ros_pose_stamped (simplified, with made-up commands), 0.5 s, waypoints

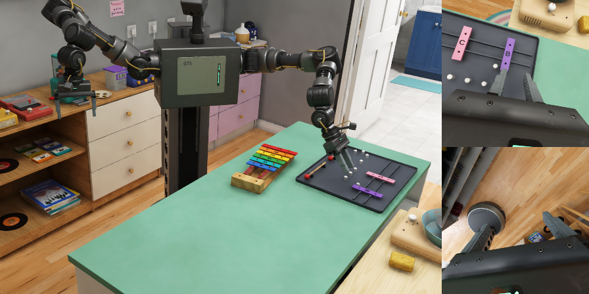R 350 -528 1026, 0 0 -100, 0 -100 0, 110. L 698 417 883, 49 36 -79, 59 -81 0, 36. Base. Camera 1994 -528 1688, -85 29 -44, 30 95 5
right_pose: {position: {x: 0.3499, y: -0.5275, z: 1.0265}, orientation: {x: -1.000, y: 0.000, z: 0.000, w: 0.000}}
right_gripper: {position: 0.1100}
left_pose: {position: {x: 0.6976, y: 0.4174, z: 0.8830}, orientation: {x: -0.900, y: -0.295, z: -0.305, w: 0.101}}
left_gripper: {position: 0.0360}
base: {forward: 0.0000, left: 0.0000, turn_left: 0.000}

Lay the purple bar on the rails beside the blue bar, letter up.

right_pose: {position: {x: 0.3498, y: -0.5279, z: 1.0264}, orientation: {x: -1.000, y: 0.000, z: 0.000, w: 0.000}}
left_pose: {position: {x: 0.7424, y: 0.4827, z: 0.8470}, orientation: {x: -0.902, y: -0.285, z: -0.309, w: 0.100}}
